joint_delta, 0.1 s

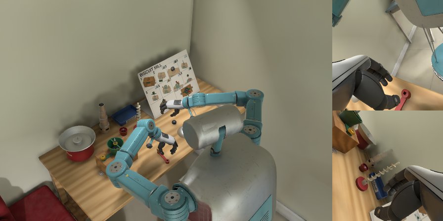R joints 97 67 -86 117 48 -38 28, 611 -242 142, 44 0 -90, 74 57 36, 39, tips 15 20 124, 21 74 126, 4 73 125. L joints 91 8 -79 82 104 -74 -53, 451 -78 76, 0 0 -100, 54 84 0, 34, tips 15 -23 124, 21 -71 125, 4 -71 125. Torso joints 174. Base. Camera -279 704 1290, 52 -55 -66, -71 -70 2

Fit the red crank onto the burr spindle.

R501500500500500500500501t500500500i500500500m500500500 L493507481509498520496499t500500500i500500500m500500500 B500500500
